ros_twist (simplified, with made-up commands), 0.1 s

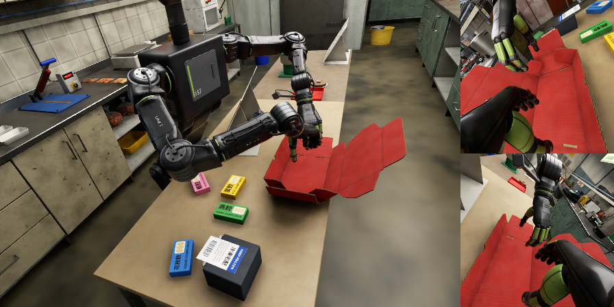R 479 -1 937, 0 8 -100, 7 99 8, 69, tips 15 6 125, 21 88 125, 4 92 125, -13 92 122, -28 93 108. L 432 145 880, 3 -2 -100, -65 76 -4, 73, tips 15 -3 124, 21 -91 125, 4 -91 125, -13 -92 122, -27 -93 108. Base. Camera 782 -686 1455, -55 62 -56, 80 59 -14

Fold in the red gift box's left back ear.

right_twist: {linear: {x: 0.000, y: 0.044, z: -0.048}, angular: {x: -0.27, y: 0.01, z: -0.18}}
right_gripper: {position: 0.072}
right_thumb: {thumb_x: 0.000, thumb_y: -0.041, thumb_z: 0.001}
right_index: {index_x: 0.000, index_y: 0.026, index_z: 0.000}
right_middle: {middle_x: 0.000, middle_y: 0.000, middle_z: 0.000}
right_ring: {ring_x: 0.000, ring_y: 0.000, ring_z: 0.000}
right_little: {little_x: 0.000, little_y: 0.000, little_z: 0.000}
left_twist: {linear: {x: -0.061, y: 0.136, z: 0.102}, angular: {x: -0.09, y: -0.10, z: 0.54}}
left_gripper: {position: 0.073}
left_thumb: {thumb_x: 0.000, thumb_y: 0.000, thumb_z: 0.000}
left_index: {index_x: 0.000, index_y: 0.000, index_z: 0.000}
left_middle: {middle_x: 0.000, middle_y: 0.000, middle_z: 0.000}
left_ring: {ring_x: 0.000, ring_y: 0.000, ring_z: 0.000}
left_little: {little_x: 0.000, little_y: 0.000, little_z: 0.000}
cmd_vel: {linear: {x: 0.000, y: 0.000}, angular: {z: 0.00}}
